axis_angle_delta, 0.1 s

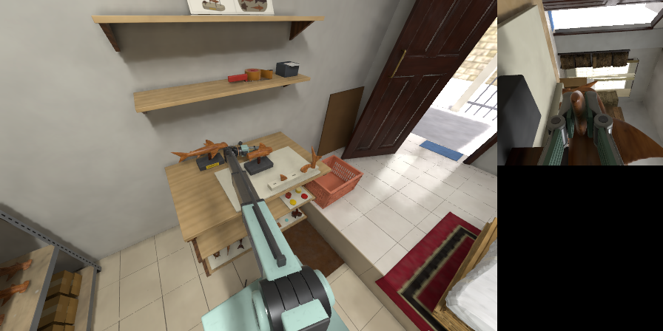R 871 -418 144, -25 -97 -3, -3 -2 100, 13. Base. Camera 28 130 876, 65 -36 -67, -48 -88 0

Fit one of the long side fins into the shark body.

position: 0.0 0.0 0.1; rotation: -0.55 0.79 0.26 0.3; gripper: 3.2
base: 0.0 0.0 0.0
